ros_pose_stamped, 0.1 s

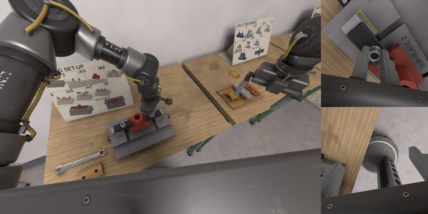R 332 -373 314, 1 0 -100, -64 -77 0, 110. L 440 -2 110, 0 0 -100, -82 57 0, 18. Base. Camera 118 -9 641, 56 -6 -83, -12 -99 0
right_pose: {position: {x: 0.3322, y: -0.3730, z: 0.3135}, orientation: {x: -0.940, y: 0.342, z: -0.002, w: 0.001}}
right_gripper: {position: 0.1100}
left_pose: {position: {x: 0.4398, y: -0.0019, z: 0.1098}, orientation: {x: 0.465, y: -0.885, z: 0.001, w: 0.001}}
left_gripper: {position: 0.0182}
base: {forward: 0.0000, left: 0.0000, turn_left: 0.000}

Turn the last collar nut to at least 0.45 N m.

right_pose: {position: {x: 0.3346, y: -0.3728, z: 0.3131}, orientation: {x: -0.940, y: 0.342, z: -0.002, w: 0.001}}
left_pose: {position: {x: 0.4414, y: -0.0004, z: 0.0987}, orientation: {x: 0.458, y: -0.889, z: -0.002, w: 0.004}}
left_gripper: {position: 0.0002}
